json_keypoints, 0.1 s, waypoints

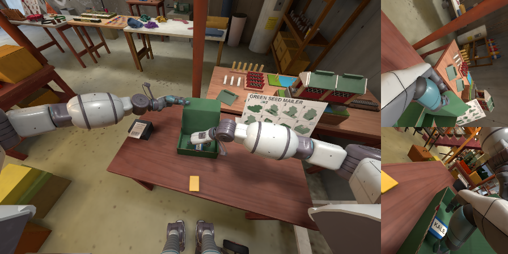R 492 -47 55, 25 -2 -97, 11 99 1, 62, tips 22 2 153, 22 114 155, 9 54 92. L 653 19 249, -12 -99 -3, -81 7 58, 0, tips 22 -47 153, 29 -65 154, 6 -63 154. Base. Head 0 54. Camera 120 0 745, 59 0 -81, 0 -100 0
{"right": {"points": [462.0, -45.3, 171.4, 487.8, -87.9, 54.8, 497.1, -6.6, 55.9], "thumb": [21.6, 1.7, 153.4], "index": [21.6, 113.6, 155.0], "middle": [8.9, 54.3, 92.2]}, "left": {"points": [667.2, 137.7, 253.0, 645.2, 19.3, 254.7, 661.4, 17.9, 243.1], "thumb": [21.6, -47.3, 152.8], "index": [29.3, -64.7, 154.3], "middle": [6.3, -63.1, 154.2]}, "base": [0.0, 0.0, 0.000], "head": [0.000, 0.942]}

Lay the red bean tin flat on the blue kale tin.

{"right": {"points": [461.1, -45.3, 176.1, 476.5, -86.9, 57.3, 485.9, -5.7, 58.3], "thumb": [21.7, 0.4, 153.4], "index": [21.6, 113.9, 155.0], "middle": [8.9, 54.2, 91.8]}, "left": {"points": [666.7, 138.4, 252.4, 644.5, 20.0, 254.2, 661.3, 18.5, 242.3], "thumb": [24.6, -82.1, 136.8], "index": [28.7, -41.3, 143.0], "middle": [6.6, -51.7, 147.5]}, "base": [-0.4, 0.0, 0.001], "head": [-0.009, 0.946]}
